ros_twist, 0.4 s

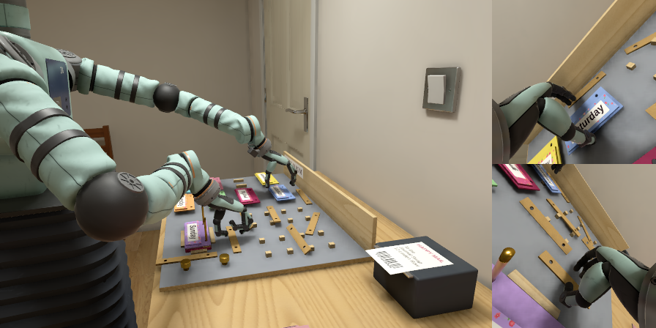R 438 -167 20, 2 -7 -100, 99 -11 3, 15, tips 14 20 91, 14 59 92, 5 36 62. L 648 51 54, 0 0 -100, -99 11 0, 67, tips 13 1 104, 18 -79 105, 3 -79 105. Base. Camera 271 -861 392, 27 92 -27, 96 -29 -4

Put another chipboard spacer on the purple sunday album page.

right_twist: {linear: {x: 0.001, y: 0.000, z: -0.025}, angular: {x: 0.00, y: 0.00, z: 0.00}}
right_gripper: {position: 0.015}
right_thumb: {thumb_x: 0.000, thumb_y: 0.000, thumb_z: 0.000}
right_index: {index_x: 0.000, index_y: 0.000, index_z: 0.000}
right_middle: {middle_x: 0.000, middle_y: 0.000, middle_z: 0.000}
left_twist: {linear: {x: 0.000, y: 0.000, z: 0.000}, angular: {x: 0.00, y: 0.00, z: 0.00}}
left_gripper: {position: 0.068}
left_thumb: {thumb_x: 0.000, thumb_y: 0.000, thumb_z: 0.000}
left_index: {index_x: 0.000, index_y: 0.000, index_z: 0.000}
left_middle: {middle_x: 0.000, middle_y: 0.000, middle_z: 0.000}
cmd_vel: {linear: {x: 0.000, y: 0.000}, angular: {z: 0.000}}
